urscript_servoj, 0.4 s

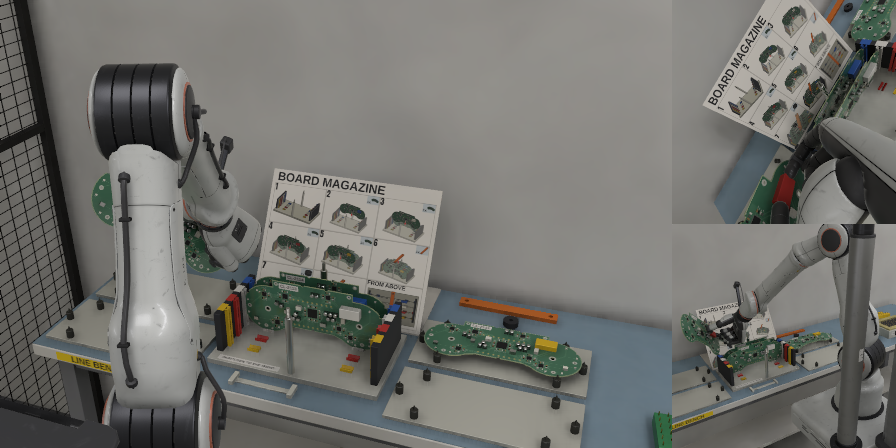R joints -21 9 123 20 4 91, 653 275 231, 46 79 -40, 46 -60 -65, 20, tips 23 38 154, 24 94 156, 9 64 89, -14 61 80, -31 59 72. Torso joints 557. Base. Camera -508 -430 920, 83 31 -45, 35 -94 -1
servoj([-0.3688, 0.1637, 2.1494, 0.3476, 0.0655, 1.5812])
rq_move(217)
set_thumb([0.023, 0.038, 0.154])
set_index([0.024, 0.094, 0.156])
set_middle([0.009, 0.064, 0.089])
set_ring([-0.014, 0.061, 0.080])
set_little([-0.031, 0.059, 0.072])
set_torso([0.557])
set_base([0.000, 0.000, 0.0000])

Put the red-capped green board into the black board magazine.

servoj([-0.3971, 0.1120, 2.3412, 0.7226, -0.4087, 1.5354])
rq_move(246)
set_thumb([0.025, 0.052, 0.150])
set_index([0.026, 0.081, 0.151])
set_ring([-0.015, 0.061, 0.080])
set_little([-0.030, 0.059, 0.073])
